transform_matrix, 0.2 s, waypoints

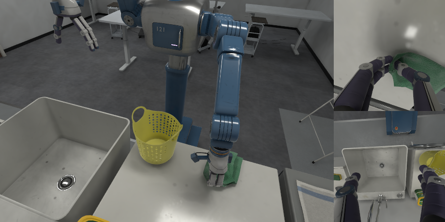R 547 -225 392, 0 0 -100, 0 100 0, 126, tips 0 -75 146, 12 74 147, -12 74 147. L 709 348 56, 11 8 -99, -96 -25 -13, 0, tips 0 16 146, 12 -1 147, -12 -1 147. Camera 1067 277 650, -72 -21 -66, -31 95 4
right matrix: -1.000 0.000 -0.003 0.547 0.000 1.000 0.000 -0.225 0.003 0.000 -1.000 0.392; gripper: 0.126; thumb: 0.000 -0.075 0.146; index: 0.012 0.074 0.147; middle: -0.012 0.074 0.147
left matrix: 0.254 -0.961 0.113 0.709 -0.966 -0.246 0.079 0.348 -0.049 -0.129 -0.990 0.056; gripper: 0.000; thumb: 0.000 0.016 0.146; index: 0.012 -0.001 0.147; middle: -0.012 -0.001 0.147

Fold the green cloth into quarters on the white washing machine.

right matrix: -1.000 0.000 -0.002 0.547 0.000 1.000 0.000 -0.225 0.002 0.000 -1.000 0.392
left matrix: 0.134 -0.981 0.137 0.709 -0.983 -0.115 0.140 0.350 -0.122 -0.153 -0.981 0.073; thumb: 0.000 0.001 0.140; index: 0.012 0.010 0.141; middle: -0.012 0.010 0.142
